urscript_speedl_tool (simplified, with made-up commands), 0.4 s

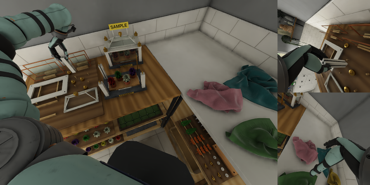R 400 205 145, 0 100 0, 14 0 99, 81, tips 13 -10 103, 18 89 104, 3 90 105. L -446 320 462, 5 95 -30, 98 0 17, 17, tips 13 -24 104, 20 -54 106, 6 -53 105. Base. Head 20 47. Camera 493, -5 83 55, 100 6 0

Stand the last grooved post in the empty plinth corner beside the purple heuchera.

right: speedl(in_tool([0.000, 0.001, 0.000, 0.00, 0.00, 0.00]), a=5)
right: rq_move(0)
right: set_thumb([0.000, 0.000, 0.000])
right: set_index([0.000, 0.000, 0.000])
right: set_middle([0.000, 0.000, 0.000])
left: speedl(in_tool([-0.020, 0.096, -0.035, 0.21, -0.01, 0.68]), a=5)
left: rq_move(250)
left: set_thumb([0.000, 0.000, 0.000])
left: set_index([0.000, 0.000, 0.000])
left: set_middle([0.000, 0.000, 0.000])
set_base([0.000, 0.000, 0.000])
set_head([0.00, 0.00])
